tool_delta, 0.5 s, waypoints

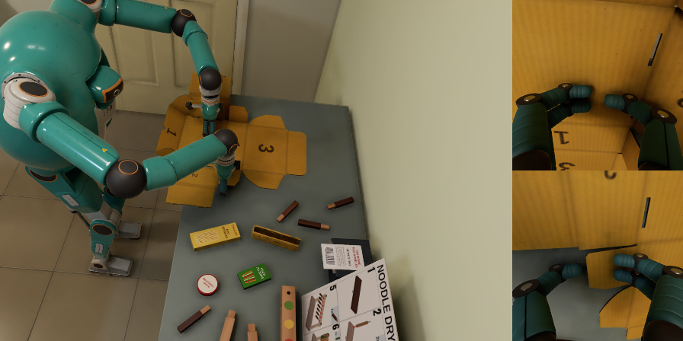R 7 1101 834, 4 99 14, 7 -14 99, 40, tips 0 -29 129, 12 28 131, -12 28 131. L -57 1107 1067, 1 100 -1, 5 1 100, 16, tips 0 17 126, 12 -15 127, -12 -16 127. Base. Camera 1956, 8 77 63, 100 -10 0

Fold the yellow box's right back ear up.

R499537483500500500501t500500500i500501500m500500501 L501501507500501500508t500504504i500496503m500496503 B500500500
